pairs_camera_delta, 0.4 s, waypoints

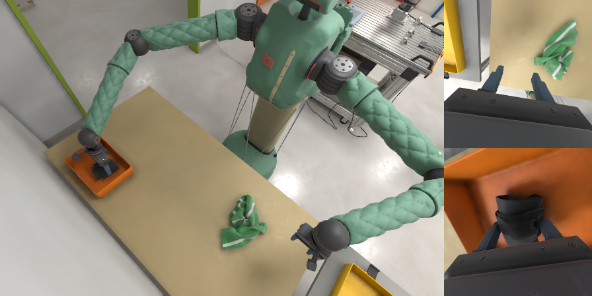R -593 103 1140, -5 71 70, -77 -47 42, 75. L 290 351 825, -11 50 86, -74 -62 26, 60. Base. Camera 1924, 10 -50 -86

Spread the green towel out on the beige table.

R: position x=+14 y=-59 z=-63 rotation rx=+0.2 ry=-2.3 rz=-1.5 | L: position x=-3 y=+0 z=+9 rotation rx=+1.0 ry=-4.0 rz=-6.8 | base forward=+0 left=+0 turn_left=+0.0
